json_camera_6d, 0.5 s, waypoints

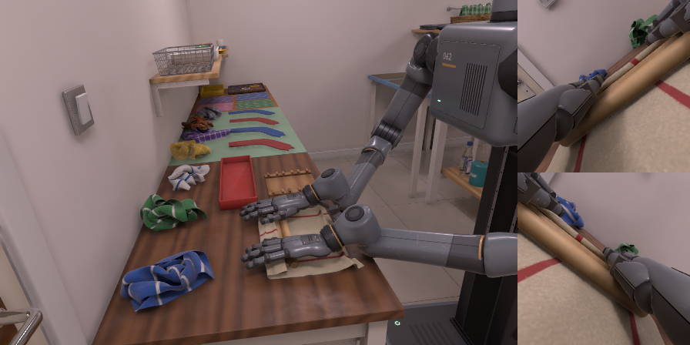R 44 171 979, -37 86 34, -92 -31 -22, 29, tips 58 103 75, 33 143 96, 6 153 101, -22 144 97. L 57 242 814, -37 86 35, 92 31 22, 28, tips 58 -103 74, 33 -143 97, 6 -153 101, -22 -144 97. Base. Camera 1325, -8 -91 -41
{"right": {"position": [0.044, 0.171, 0.979], "rotation": [0.083, 0.396, -0.915, -0.924, -0.313, -0.219], "gripper": 0.029, "thumb": [0.058, 0.103, 0.075], "index": [0.033, 0.143, 0.096], "middle": [0.006, 0.153, 0.101], "ring": [-0.022, 0.144, 0.097]}, "left": {"position": [0.057, 0.242, 0.814], "rotation": [-0.079, -0.402, 0.912, 0.924, 0.313, 0.218], "gripper": 0.028, "thumb": [0.058, -0.103, 0.074], "index": [0.033, -0.143, 0.097], "middle": [0.006, -0.153, 0.101], "ring": [-0.022, -0.144, 0.097]}, "base": [0.000, 0.000, 0.000]}

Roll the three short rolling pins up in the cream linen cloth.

{"right": {"position": [0.059, 0.171, 0.981], "rotation": [0.085, 0.399, -0.913, -0.925, -0.308, -0.221], "gripper": 0.029, "thumb": [0.059, 0.103, 0.074], "index": [0.034, 0.143, 0.097], "middle": [0.006, 0.153, 0.101], "ring": [-0.022, 0.144, 0.098]}, "left": {"position": [0.071, 0.243, 0.815], "rotation": [-0.079, -0.401, 0.913, 0.925, 0.312, 0.218], "gripper": 0.028, "thumb": [0.059, -0.103, 0.074], "index": [0.033, -0.142, 0.096], "middle": [0.006, -0.153, 0.102], "ring": [-0.022, -0.145, 0.097]}, "base": [0.000, 0.000, -0.001]}
